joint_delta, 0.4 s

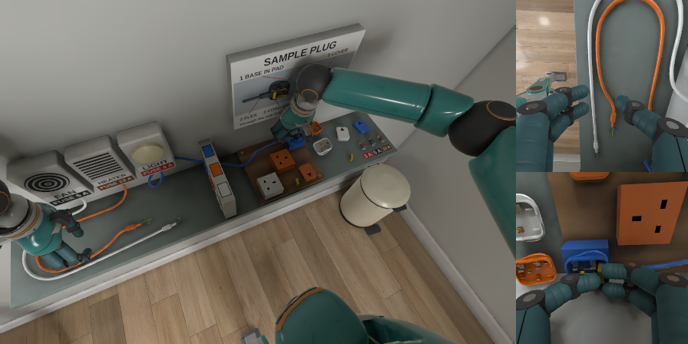R joints 83 46 -73 77 79 -77 -45, 583 -172 51, 18 -1 -98, -7 100 -2, 0, tips 0 -10 129, 12 8 130, -12 7 131. L joints 114 80 -124 100 -70 61 33, 446 376 88, 0 0 -100, 100 5 0, 30, tips 0 24 146, 12 -23 147, -12 -23 147. Torso joints 483. Base. Camera 212 94 633, 43 -21 -88, -35 -93 5

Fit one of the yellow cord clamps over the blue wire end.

R502500501502501498501499t500502499i500498499m500497499 L500500500500500500500501t500500500i500500500m500499500
